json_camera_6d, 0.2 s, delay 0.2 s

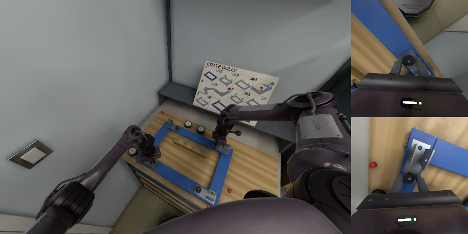R 262 173 832, 0 67 74, -11 73 -67, 37. L -134 261 753, 0 68 74, -95 23 -21, 37. Base. Camera 791, 0 -67 -74
{"right": {"position": [0.262, 0.173, 0.832], "rotation": [0.994, 0.084, -0.071, -0.110, 0.734, -0.670], "gripper": 0.037}, "left": {"position": [-0.134, 0.261, 0.753], "rotation": [0.307, 0.700, -0.645, -0.952, 0.227, -0.207], "gripper": 0.037}, "base": [0.000, 0.000, 0.000]}

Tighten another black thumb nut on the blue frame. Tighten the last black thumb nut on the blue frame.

{"right": {"position": [0.262, 0.174, 0.832], "rotation": [0.998, -0.044, 0.035, 0.056, 0.736, -0.674], "gripper": 0.037}, "left": {"position": [-0.134, 0.261, 0.753], "rotation": [0.461, 0.654, -0.600, -0.888, 0.340, -0.311], "gripper": 0.037}, "base": [0.000, 0.000, 0.000]}
